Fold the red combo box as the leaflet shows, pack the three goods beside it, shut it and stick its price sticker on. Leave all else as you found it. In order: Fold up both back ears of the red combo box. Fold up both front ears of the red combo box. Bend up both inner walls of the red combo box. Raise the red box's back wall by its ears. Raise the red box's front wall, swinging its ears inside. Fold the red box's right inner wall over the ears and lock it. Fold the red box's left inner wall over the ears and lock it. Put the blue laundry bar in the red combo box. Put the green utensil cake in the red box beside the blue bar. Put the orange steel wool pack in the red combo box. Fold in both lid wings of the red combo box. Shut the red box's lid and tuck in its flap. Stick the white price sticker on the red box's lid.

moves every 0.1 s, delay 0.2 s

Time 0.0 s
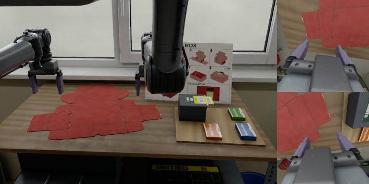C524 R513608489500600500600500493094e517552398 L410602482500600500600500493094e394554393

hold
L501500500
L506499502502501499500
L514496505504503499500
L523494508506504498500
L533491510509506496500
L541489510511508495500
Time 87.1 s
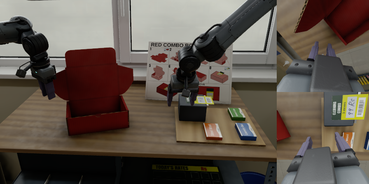C524 R545612474497593536600501506079e608496441 L410604480503599511572505431030e355534423

R557499484500505499500 L487487523498523496500e484471522
R557499484500505499500 L490485529500522493500e485471518
R557500484499505500500 L492486529502518492500e488475513
R557501484499505500500 L496490524503513493500e491481508
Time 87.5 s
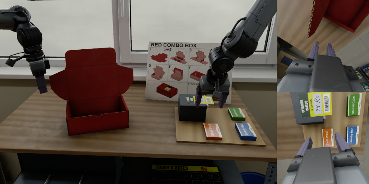C524 R571611467500594535600500499079e611480441 L404600486506600503543500410030e346520436

R552508485500504500500 L499495513502507495500e495490504
R543516487500503500500
R526522491
R511524496500501499500
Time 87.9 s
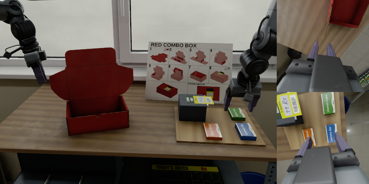C524 R596612461502594534600500492079e612473441 L401595496517598504523500403030e342512440

R502516499 L499500500
hold
hold
hold
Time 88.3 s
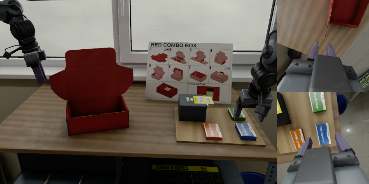C524 R603621459503594534599500490079e612481439 L401595496517598504523500403030e342512440

hold
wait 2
R500500501
hold
hold
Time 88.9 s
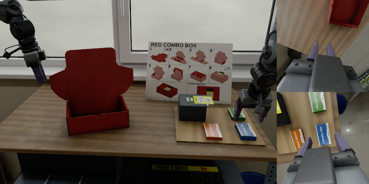C524 R603621459504594534599500490079e612481439 L401595496517598504523500403030e342512440

hold
R500507500
R500515501
R499520501
R499522501
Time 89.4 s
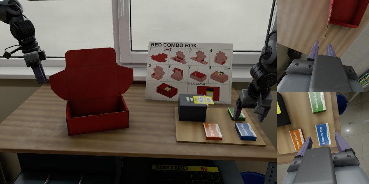C524 R603622459504594534599500490079e611482439 L401595496517598504523500403030e342512440

R500522500
R500520500499500500471
R500513501
R500506501500500500500
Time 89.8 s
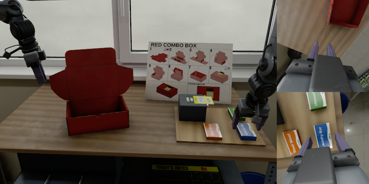C524 R603631460504594534599500490079e610491437 L401595496517598504523500403030e342512440

hold
R500501499
hold
hold
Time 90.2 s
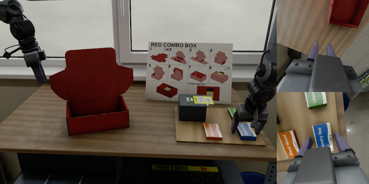C524 R603635460503594534599500490073e609494437 L401595496517598504523500403030e342512440

hold
hold
R500500500500500500495
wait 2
R500488500
R500475500
R501461501500499500500
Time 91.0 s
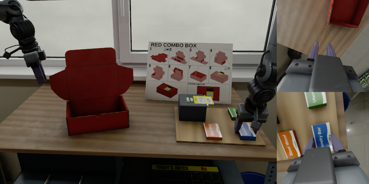C524 R603635460504594534599500490055e609494437 L401595496517598504523500403030e342512440

R495453501500498501500
R481457504500493500500
R465467507500488500500
R453482510501484501500
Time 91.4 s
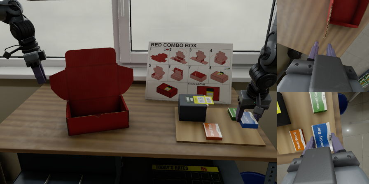C524 R601617460503594534600500493055e612475441 L401595496517598504523500403030e342512440

R449494510501482501500
R447499510500482500500
R448499510500482500500
R448499510500482501500
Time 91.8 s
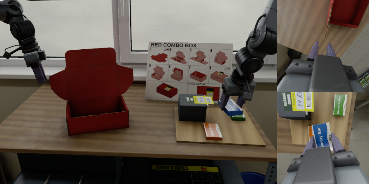C524 R583610463495594534599500514055e612473442 L401595496517598504523500403030e342512440

R448500509500482501500
R448500510500482500500
R448499510500482500500
R448499509500482500500
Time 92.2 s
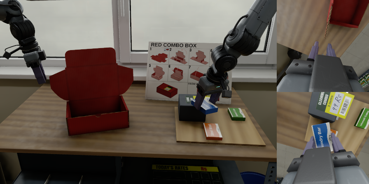C524 R560610467485594531591500541055e611480441 L401595496517598504523500403030e342512440

R448499509500482500500
R448499509500482500500
R449499509500482501500e486533510
R449499509500483501500e484533514
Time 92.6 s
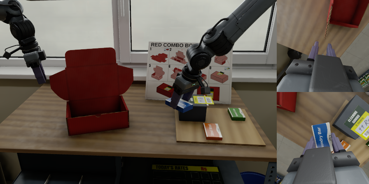C524 R536610470478594526576500565055e609492442 L401595496517598504523500403030e342512440

R449499509500482500500
R449500508500482500500
R449500509500482500500
R449499509500482500500
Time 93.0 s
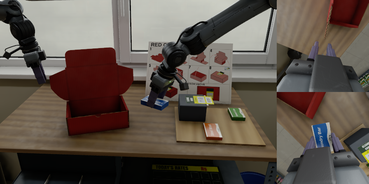C524 R513610473471594519555500584055e601508447 L401595496517598504523500403030e342512440

R449499509500482500500
R449499508500482500500
R449499508499482500500
R449499508499482500500e452521531
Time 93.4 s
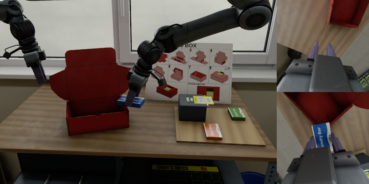C524 R490610477467594510529500596055e587524455 L401595496517598504523500403030e342512440

R449499509500482500500e450516531
R450499509501483500500e449512528
R451501508500483500500
R456509507500484500500
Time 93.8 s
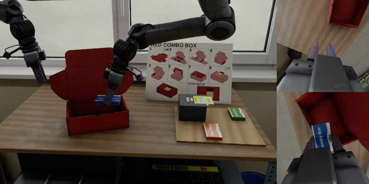C524 R467610480465594500501500600055e565533468 L401595496517598504523500403030e342512440

R464519506500487500500
R480531503500493500500
R494539501
R501540499
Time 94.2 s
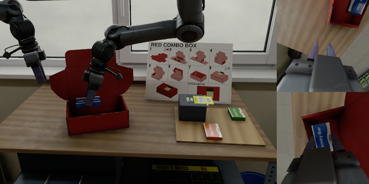C524 R447614482467594492478500597055e544537476 L401595496517598504523500403030e342512440

R502537499
R501527500
R501518500500500500514
R501509500
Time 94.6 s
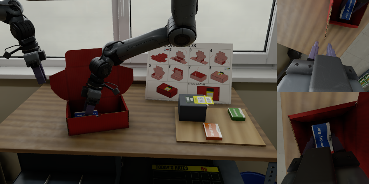C524 R445631482467594491476501597055e538540473 L401595496517598504523500403030e342512440

hold
hold
hold
hold
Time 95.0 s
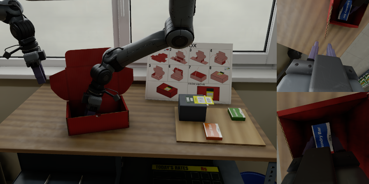C524 R446636482467594491476501597055e536541472 L401595496517598504523500403030e342512440

hold
hold
R500488500
R500473500
R500460502
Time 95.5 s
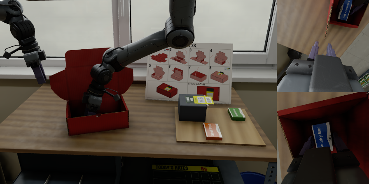C524 R446636482467594491476501597069e536541472 L401595496517598504523500403030e342512440

R503453501500501500510e514490510
R516457501499506499500
R534468502498511498500
R550484502497516497500
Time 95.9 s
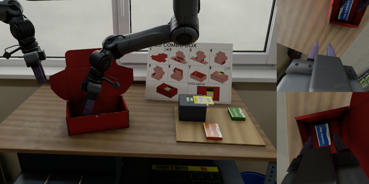C524 R446620483466594492476500597069e542538475 L401595496517598504523500403030e342512440

R559496503497520497500
R562501503496521497500
R563501503496521496500
R563501503497521496500
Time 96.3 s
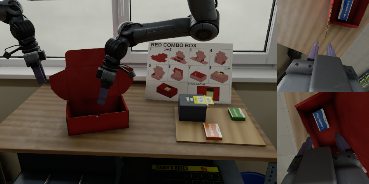C524 R466611484469595497500503600079e561534471 L401595496517598504523500403030e342512440

R563501503497521497500
R563501503497521497500
R563501503497521496500e537469483
R562501503496521496500
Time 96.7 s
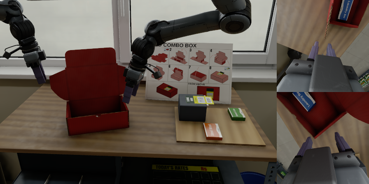C524 R494611487474596501532508594079e582525462 L401595496517598504523500403030e342512440

R562500503496521497500
R563501503497521497500
R564501502497521496500
R563500503497521496500
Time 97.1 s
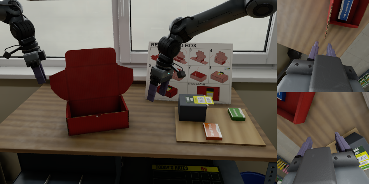C524 R522611489480598504562510578079e597511455 L401595496517598504523500403030e342512440

R562500503497521497500
R563501503497521497500
R563501502497521496500
R562500502497521496500
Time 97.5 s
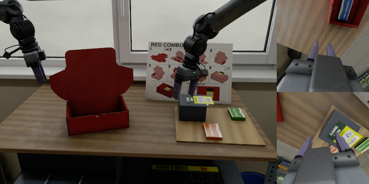C524 R550611491487599505584509554079e605497449 L401595496517598504523500403030e342512440

R562500502497521497500
R563501502497521497500
R562502502497520496500
R556509501497518496500
